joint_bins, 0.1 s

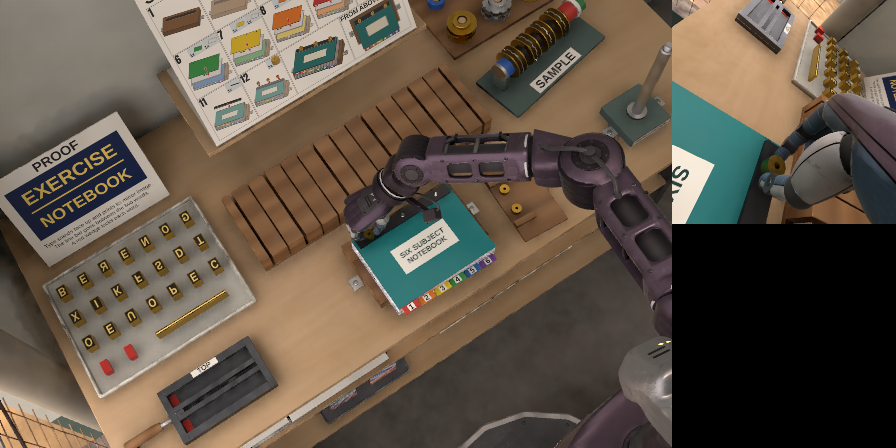R joints 78 25 -96 66 109 -45 -43, 581 -29 86, 0 -1 -100, 31 95 -1, 7, tips 14 26 104, 13 53 105, 5 38 59, -9 35 52, -18 34 47. Torso joints 688. Base. Camera 140 264 1413, 34 -18 -92, -64 -76 -9

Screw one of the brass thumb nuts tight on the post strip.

128 128 128 128 128 128 128 37 126 128 128 129 128 128 128 128 128 128 128 128 128 128 128 128 128 128 128
